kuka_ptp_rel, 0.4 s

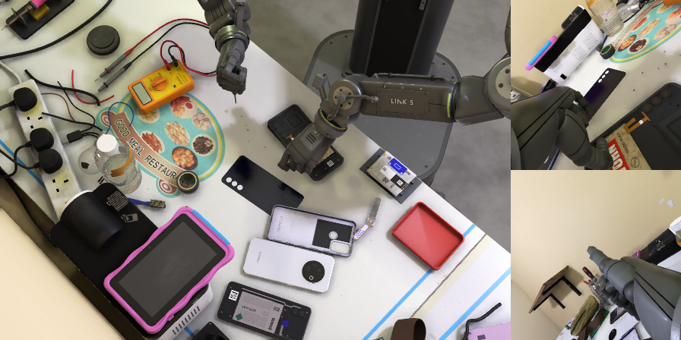R joints 24 74 -69 124 91 44 49, 448 -184 227, 42 90 10, 89 -43 15, 0, tips 59 78 67, 20 36 49, 5 35 43, -10 34 39, -24 31 40. L joints 75 11 -114 94 26 -52 83, 473 -90 24, 5 -3 -100, -85 53 -6, 24, tips 13 -14 91, 14 -63 91, 6 -37 62, -8 -34 55, -18 -33 50. Torso joints 717. Base. Camera 1045 67 1380, -36 -16 -92, -34 94 -3

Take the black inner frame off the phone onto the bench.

R: PTP_REL {A1 -0.02, A2 -0.05, A3 -0.03, A4 -0.07, A5 -0.07, A6 0.03, A7 0.02}
L: PTP_REL {A1 0.74, A2 -0.51, A3 -0.65, A4 -0.30, A5 1.23, A6 0.06, A7 0.36}
L: GRIP(22.7)
